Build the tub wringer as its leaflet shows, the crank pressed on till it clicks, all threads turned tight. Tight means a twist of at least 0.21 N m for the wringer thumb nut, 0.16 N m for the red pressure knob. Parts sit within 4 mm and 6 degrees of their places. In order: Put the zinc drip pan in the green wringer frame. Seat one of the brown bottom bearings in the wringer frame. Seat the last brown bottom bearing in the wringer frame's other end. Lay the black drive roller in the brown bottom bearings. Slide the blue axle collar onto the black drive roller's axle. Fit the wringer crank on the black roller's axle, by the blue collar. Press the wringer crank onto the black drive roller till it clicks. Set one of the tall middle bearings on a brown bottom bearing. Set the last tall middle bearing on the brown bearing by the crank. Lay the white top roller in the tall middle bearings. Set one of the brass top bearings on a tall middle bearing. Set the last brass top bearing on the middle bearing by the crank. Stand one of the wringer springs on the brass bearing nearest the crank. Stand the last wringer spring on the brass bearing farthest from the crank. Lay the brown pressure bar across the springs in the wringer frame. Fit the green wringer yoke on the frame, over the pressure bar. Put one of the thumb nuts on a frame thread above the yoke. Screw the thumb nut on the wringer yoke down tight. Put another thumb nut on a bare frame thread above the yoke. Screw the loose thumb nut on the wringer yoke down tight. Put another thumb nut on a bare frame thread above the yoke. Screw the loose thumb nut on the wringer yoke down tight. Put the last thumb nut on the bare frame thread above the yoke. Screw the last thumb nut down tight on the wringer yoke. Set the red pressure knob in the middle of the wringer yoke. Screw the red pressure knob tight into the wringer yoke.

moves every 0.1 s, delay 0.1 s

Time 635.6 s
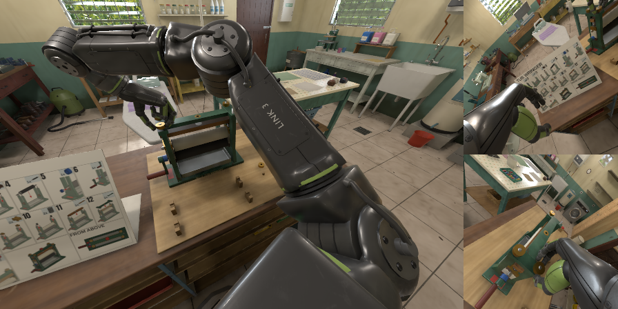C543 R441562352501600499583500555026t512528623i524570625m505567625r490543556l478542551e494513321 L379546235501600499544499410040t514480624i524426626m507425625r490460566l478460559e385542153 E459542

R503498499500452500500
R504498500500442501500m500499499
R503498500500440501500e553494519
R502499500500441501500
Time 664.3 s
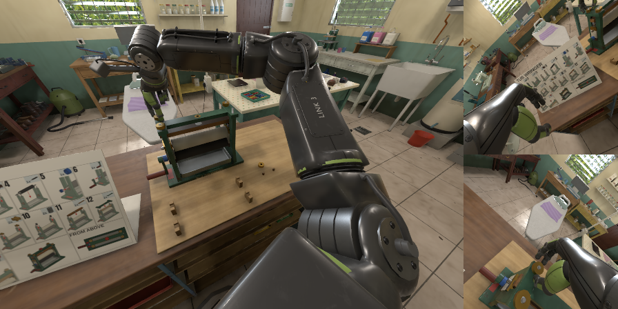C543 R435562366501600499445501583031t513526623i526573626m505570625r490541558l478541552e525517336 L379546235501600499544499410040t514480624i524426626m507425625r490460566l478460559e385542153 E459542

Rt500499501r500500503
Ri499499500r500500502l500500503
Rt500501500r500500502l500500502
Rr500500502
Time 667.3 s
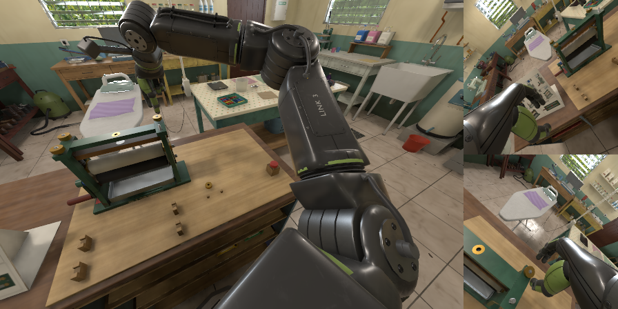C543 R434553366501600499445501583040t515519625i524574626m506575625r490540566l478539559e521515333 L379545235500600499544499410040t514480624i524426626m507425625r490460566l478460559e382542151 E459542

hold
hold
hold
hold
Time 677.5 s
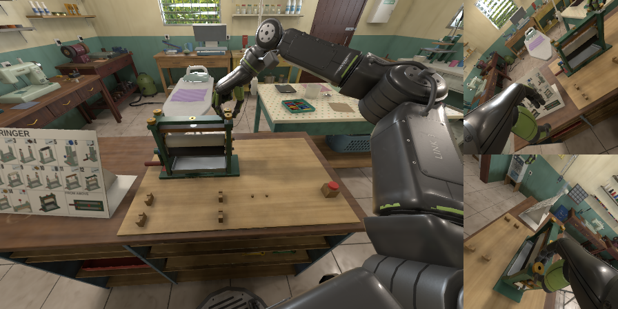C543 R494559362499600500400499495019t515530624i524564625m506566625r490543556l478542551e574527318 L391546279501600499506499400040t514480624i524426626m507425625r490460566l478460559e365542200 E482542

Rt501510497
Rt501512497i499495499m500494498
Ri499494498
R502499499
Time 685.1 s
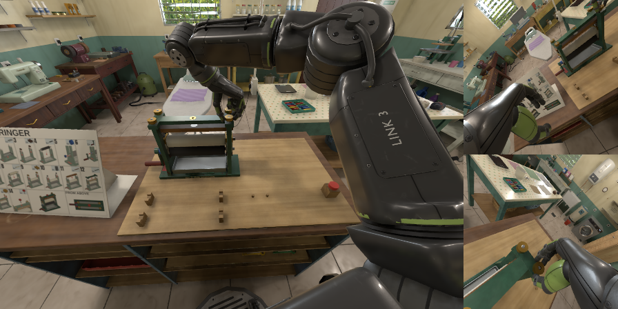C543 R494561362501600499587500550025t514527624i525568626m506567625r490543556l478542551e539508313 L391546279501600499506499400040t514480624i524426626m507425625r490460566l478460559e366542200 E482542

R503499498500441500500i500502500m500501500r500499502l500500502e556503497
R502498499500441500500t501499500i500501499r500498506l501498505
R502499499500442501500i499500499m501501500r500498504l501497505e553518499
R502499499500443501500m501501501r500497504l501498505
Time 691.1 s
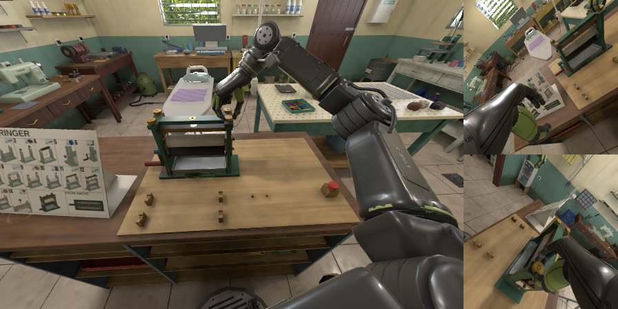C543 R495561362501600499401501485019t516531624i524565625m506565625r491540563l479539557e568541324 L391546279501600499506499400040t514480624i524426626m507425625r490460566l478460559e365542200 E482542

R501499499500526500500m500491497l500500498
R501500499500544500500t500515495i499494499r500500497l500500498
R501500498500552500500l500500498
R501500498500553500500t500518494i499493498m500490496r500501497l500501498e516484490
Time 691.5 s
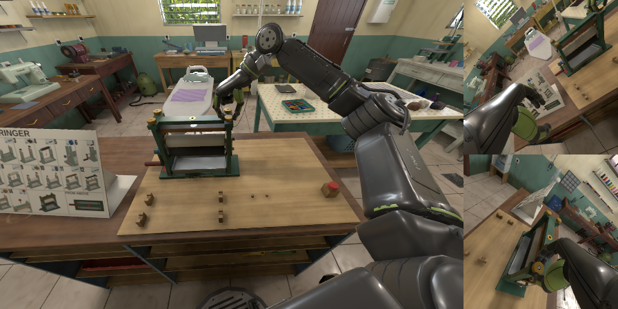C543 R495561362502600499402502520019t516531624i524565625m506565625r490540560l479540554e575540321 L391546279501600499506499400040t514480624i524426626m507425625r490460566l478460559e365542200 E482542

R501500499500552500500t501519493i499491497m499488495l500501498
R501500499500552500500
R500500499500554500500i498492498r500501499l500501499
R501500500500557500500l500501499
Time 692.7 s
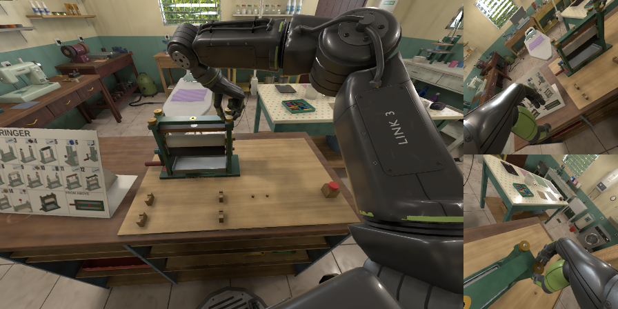C543 R494561363501600499592499540019t516530624i524564625m506565625r490543556l478542551e537510315 L391546279501600499506499400040t514480624i524426626m507425625r490460566l478460559e366542201 E482542

Rt500498500i500502500m500502500r500499500
Rt501497500i500504500m500504500
R501500498500500501500
Ri500501500m500502500
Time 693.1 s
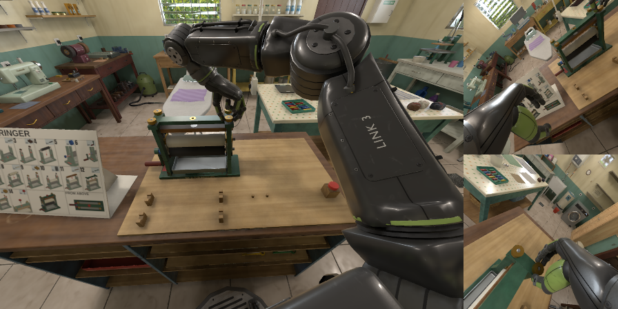C543 R494561362501600499598499519025t516527624i523566625m506567625r490542556l478542551e531511314 L392546279501600499506499400040t514480624i524426626m507425625r490460566l478460559e365542200 E482542

R501500499500489500500
R501500500500465500500
R502498499500447501500t499498500i500501500r500500503l501498502e544485496
R503498498500441501500m500501500r500499503l500499503
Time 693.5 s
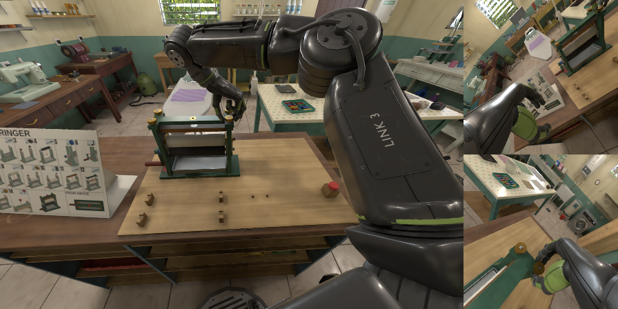C543 R494561362501600499591499540026t516527624i523567625m506569625r490542556l478542551e537509314 L391546279501600499506499400040t514480624i524426626m507425625r490460566l478460559e366542200 E482542

R503498498500441501500i500502500r500499507l501498505e555498497
R502498499500441501500l500499504
R501498499500441501500t500499500e554515499
R502500499500442501500r500500502l500500502
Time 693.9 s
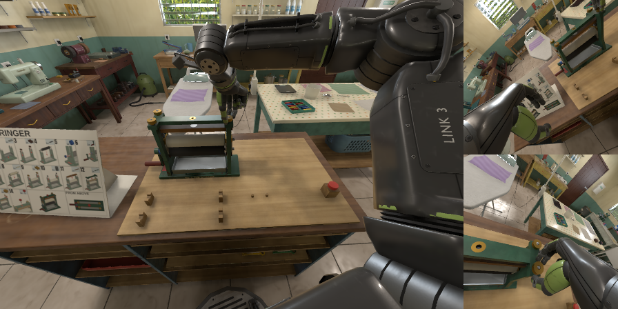C543 R494561362501600499527501596030t515525624i523569625m506570625r490541562l479540556e560508313 L391546279501600499506499400040t514480624i524426626m507425625r490460566l478460559e365542201 E482542

R502499499500445501500t500499501r500500502
R502499500500448501500r500500502l501500502e531527502
R502499501500451501500
R502499501500452501500e510535511
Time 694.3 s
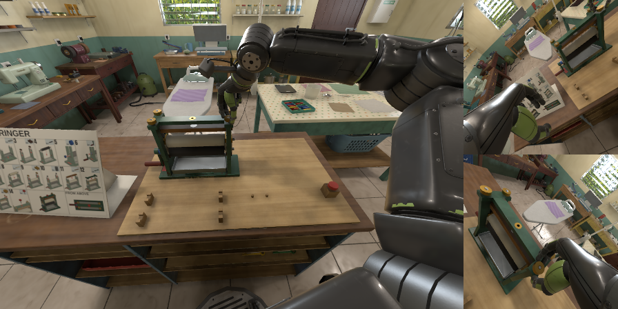C543 R494561362502600499447502585031t515524625i523570625m506570625r490541565l478539558e577518313 L391546279501600499506499400040t514480624i524426626m507425625r490460566l478460559e365542200 E482542

R502499501499452501500l500500501e498546519
R502500501499450500500t500506500i500497501m500495500e484547522
R502501501499448500500
R501500500500453501500t500506499i500496500m500495500
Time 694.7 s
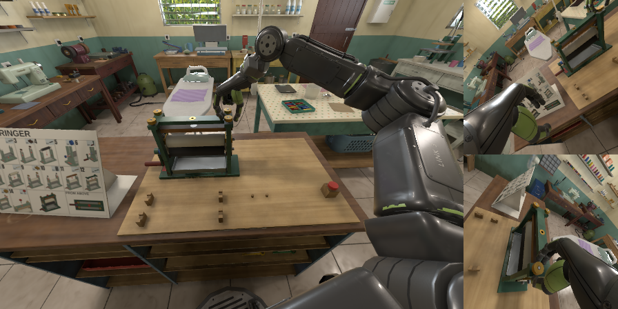C543 R494561362502600499404502529029t515525625i523569625m506569625r490541566l479539559e577535319 L391546279501600499506499400040t514480624i524426626m507425625r490460566l478460559e365542200 E482542

R501498499500472501500t500502499i500498499m500499499
R501499498500497500500t501508497i500495498m500497498r500500499l500500499
R502499498500527499500t501516495i499494498m500494497r500500497l501500497
R502498498501547500500t501520494i499493498m500492497e531483485
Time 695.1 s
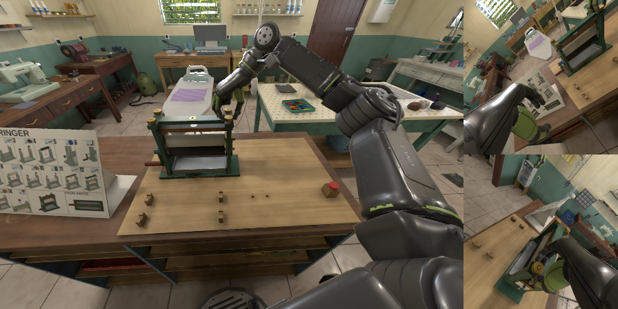C543 R495561362501600499401501488022t515529624i524566625m506566625r490541566l478539559e570539322 L391546279501600499506499400040t514480624i524426626m507425625r490460566l478460559e365542200 E482542

R502498498501552500500t503522493i499491498m500490496r500500497l501501497
R501498498500551501500t503525491i498489497m500487495r500500497l501500498e515477487
R500499499500551500500t504525490i498487496m499485494l500500498
R500499499500550500500t504523491m499486495r500500497l500500498
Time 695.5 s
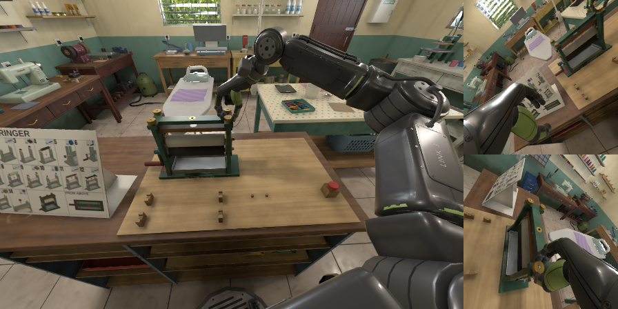C543 R495561362501600499417502556019t515532624i524566625m506567625r490541562l479540556e580531317 L391546279501600499506499400040t514480624i524426626m507425625r490460566l478460559e365542200 E482542

R500499499501551500500t503522492i498489497m499487495l500500498
R499499499500556499500t503521492i498490497m500489495r500501497l500501498e468474502
R499499499500559499500t502520493i498491498m500490496l500501498
R500500500500559499500t502518493r500501498l500501498e448473501
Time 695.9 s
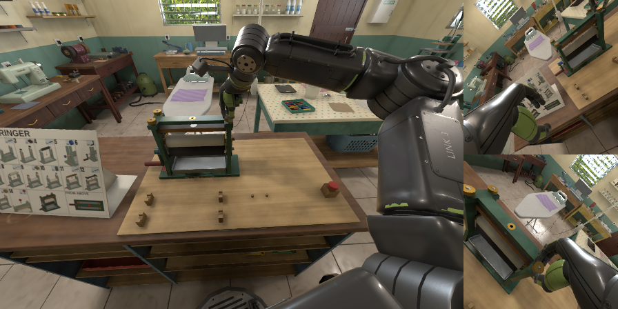C543 R494561362501600498481502598019t515532624i524566625m505566625r490541559l479540553e572522317 L391546279501600499506499400040t514480624i524426626m507425625r490460566l478460559e365542200 E482542

R500500500500560499500t502518494i499492498r500501498
R501500500500560499500t502518494m500491497l500501499e439478494
R501501500500560499500t503517494i499493498r499501499e436477488
R502500500500561499500e437491490
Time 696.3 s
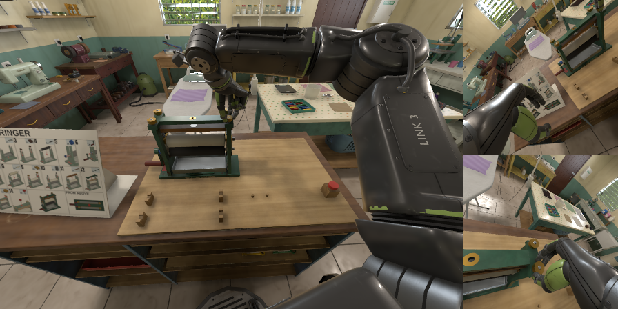C543 R494561362500600499563501578019t514531624i524565625m505565625r490542556l478541551e550512316 L391546279501600499506499400040t514480624i524426626m507425625r490460566l478460559e365542201 E482542

R501499500500551499500r500501500
R501500500500528500500t502518494r500501500
R502500499i499492498
hold
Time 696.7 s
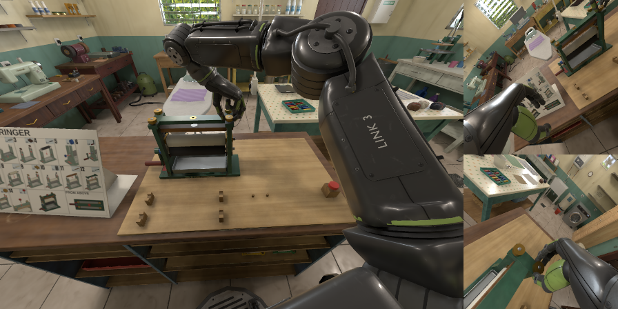C543 R494561362501600499598499519019t515531624i523565625m505566625r490543556l478542551e532511314 L392546279501600499506499400040t514480624i524426626m507425625r490460566l478460559e366542201 E482542

hold
R502499499t502511497i499496499m500494498
R502499499500496500500t500502500i500499500m500499500
R502499499500476500500t500498500i500502500m500502500e518489497
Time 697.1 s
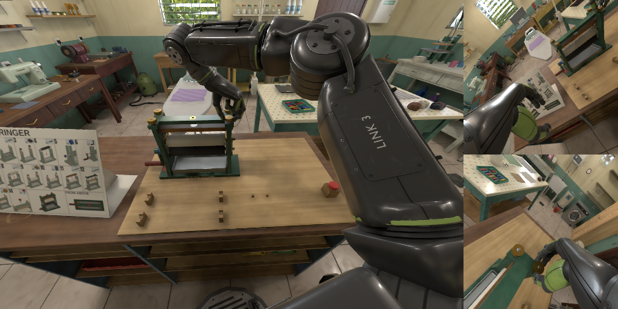C543 R494561362501600499598499518019t515531624i524565625m505565625r490543556l478542551e531511314 L392546279501600499506499400040t514480624i524426626m507425625r490460566l478460559e365542201 E482542

R502499499500453501500t500497500i500504500m500504500
R503499498500442501500
R503498498500440500500i500501500m500501500e554494496
R502498499500440500500t500497500r500499502l500499501
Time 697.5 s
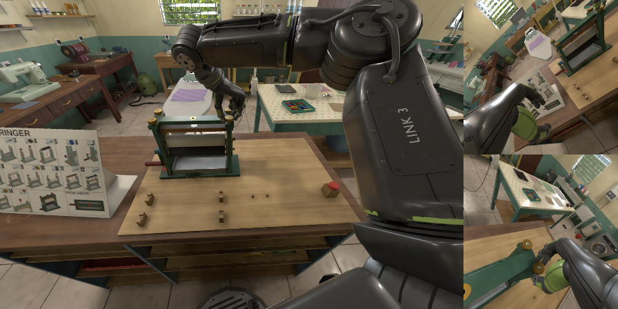C543 R494561362501600499573500568026t515528624i524569625m505569625r490543556l478542551e546507313 L392546279501600499506499400040t514480624i524426626m507425625r490460566l478460559e366542200 E482542

R501498499500440501500i500501500m501500500r500500504l500500503e556512498
R501499499500441501500i500501500l501498505
R502498499500443501500r500499504l500499503
R502499500500447501500t500499500m500501500r500500503l501498503e536526501
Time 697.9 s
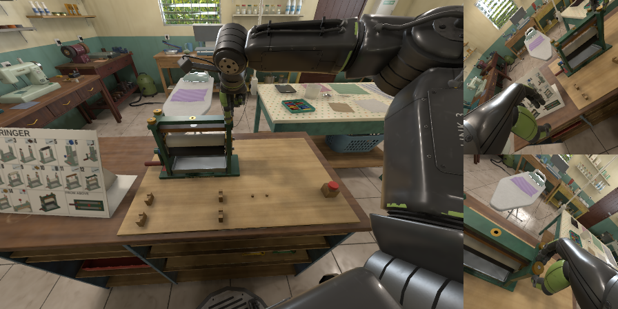C543 R494561362501600499493501600029t515525624i524569625m506569625r490543559l478541554e569511312 L391546279501600499506499400040t514480624i524426626m507425625r490460566l478460559e365542201 E482542

R502498501500450501500r500497504l501498503
R501498500500451501500r500498504l501499503e515532509
R501499500500452501500e505543516
R502499501500451501500t500504500i500496500m500496500r500500502l500501502e491548521
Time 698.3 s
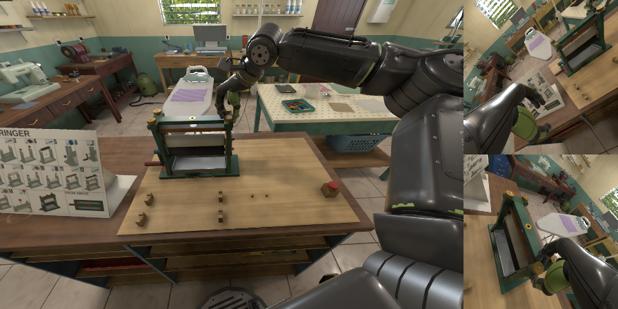C543 R494561362502600499426502567030t515524624i524570625m506570625r490540564l479538558e580523314 L391546279501600499506499400040t514480624i524426626m507425625r490460566l478460559e365542201 E482542

R503500502499449501500
R502500501499448501500i500496500m500496500l500500501
R501499499500463501500t500503500i500501500m500496500
R501499498501486500500t501500500i500498500m500499500
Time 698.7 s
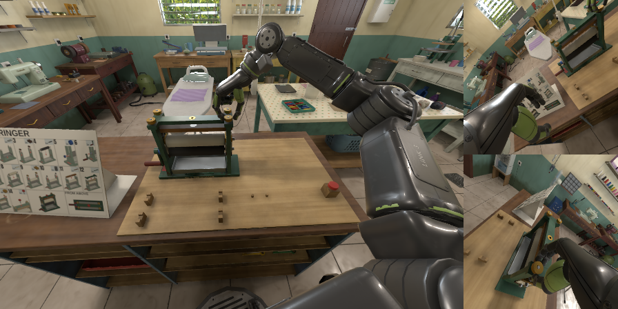C543 R494561362501600499400501499024t515528624i524568626m506566625r490540566l479539560e572537321 L391546279501600499506499400040t514480624i524426626m507425625r490460566l478460559e365542200 E482542

R502499498501516499500t501511497i499493498m500495498r500500498l500500498
R502499498500541499500t502520493i498489497m500491496r500500497l501500497e527490488
R502499497500552500500t502518495i499491498m500492497e529481484
R502499498500552501500t503518494i498490497m500491496r500500497l501501497
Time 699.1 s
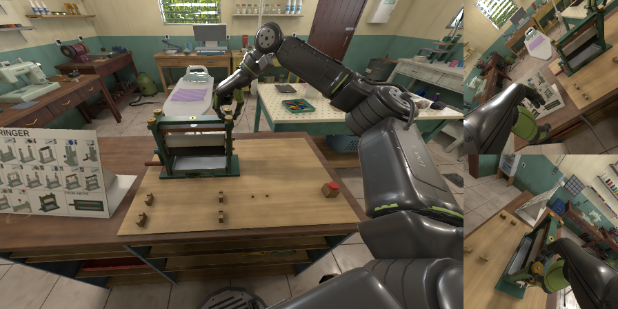C543 R495561362502600499401502514019t514530623i524566625m506564625r490540564l479539558e575536320 L391546279501600499506499400040t514480624i524426626m507425625r490460566l478460559e365542200 E482542

R501499498500551501500t504520494i498488497m500490496r500500497
R500499498501550500500t504520493i498487496m500489495l501500498
R500499498501550499500r500500497l500500498e484474497
R500499498500554500500t504518493i498489496m499490496l500500498
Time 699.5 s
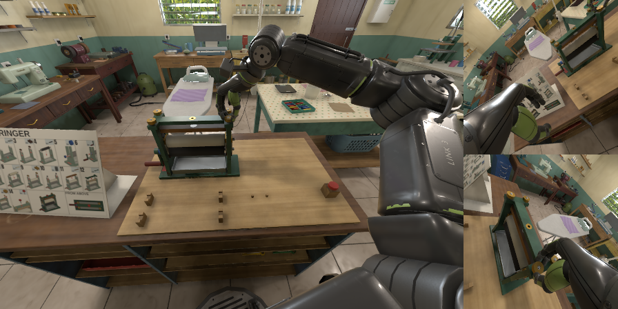C543 R495561362501600499438502578018t514532623i524566625m506564625r490540561l479540555e579528316 L391546279501600499506499400040t514480624i524426626m507425625r490460566l478460559e365542200 E482542

R500499499500558500500t504517495i498490497m499491497r500501497l500500498
R499500499500560499500t504516495l500501498e450472502
R499500499500561499500m500492497r500501498
R500500499501560499500t503516495r500501499e440478497
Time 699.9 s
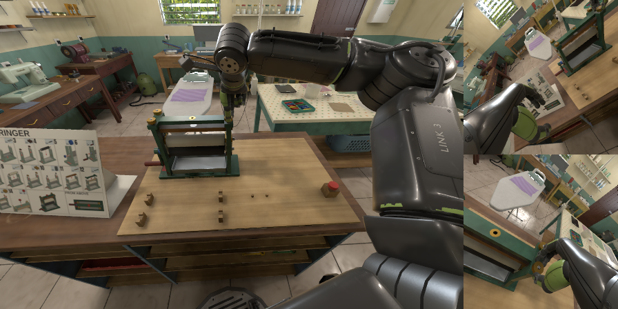C543 R494561362500600498516502599018t515531623i524566625m505564624r490541558l479540553e564517317 L391546279501600499506499400040t514480624i524426626m507425625r490460566l478460559e365542200 E482542

R500501500500560498500e437477490
R501500500500560498500t503515495i498491497m500493497r499501499l500501499e435485488
R501500500501558499500t502512496i498493498m500495498
R501500500501538500500t501505499i499497499m500498499r500500499
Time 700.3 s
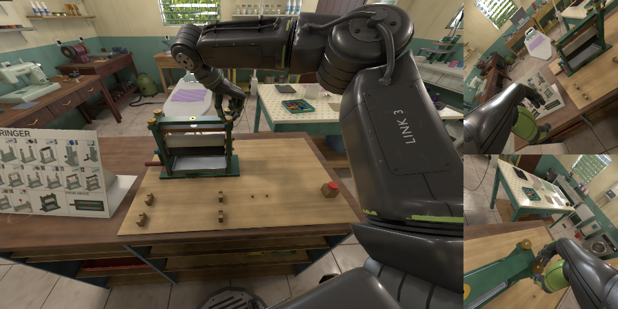C543 R494561362501600498587500550019t515531623i524566625m506564624r490541557l478541552e539509314 L391546279501600499506499400040t514480624i524426626m507425625r490460566l478460559e365542201 E482542

R502499500500515500500t500499500i500501500m500501500r501499501l500499501
Rt500497500i501502500m500502500
Rt501497500i500504500m500503500
Rt501498500i500503500
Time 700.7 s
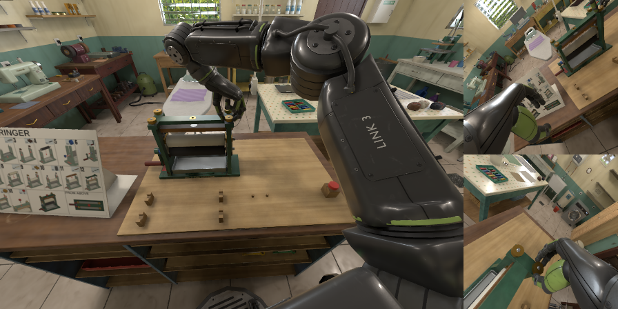C543 R494561362500600499598500518023t514529624i524567625m506565624r491541557l478541552e531511314 L392546279501600499506499400040t514480624i524426626m507425625r490460566l478460559e365542201 E482542

R501500500500497500500i500501500
R501500500500478500500t500498500m500501500r500499502l500500502e515489496
R502499499500455500500t500497500m500501500r499499504l500500503
R503497497500443501500
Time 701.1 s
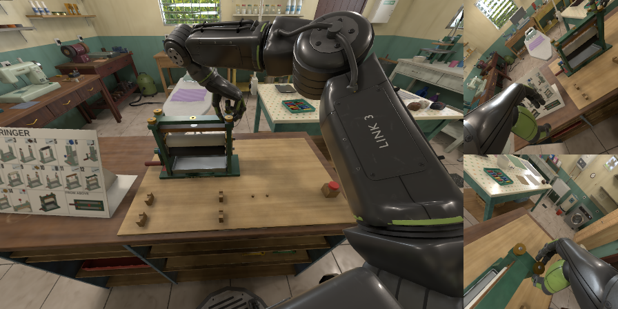C543 R494561362501600499595500531027t515527624i524570625m506568625r491540558l478541552e534510313 L391546279501600499506499400040t514480624i524426626m507425625r490460566l478460559e366542200 E482542

R503498497500440501500t500498501m501501501l500500503e556493496
R502498498500440501500r500500502
R501499499500441501500i499500500r500500502
R502499500500442501500r500500502l500500502e553519499
